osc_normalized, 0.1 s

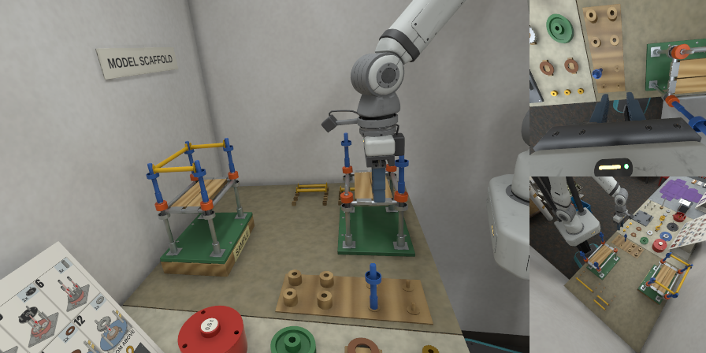R 381 269 1038, 0 -1 -100, 27 -96 1, 32. Base. Camera 262 864 1317, 50 -79 -35, -86 -49 -14

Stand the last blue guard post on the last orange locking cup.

[-0.001, 0.095, -0.108, 0.000, 0.000, 0.000, 0.42, 0.000, 0.000, 0.000]
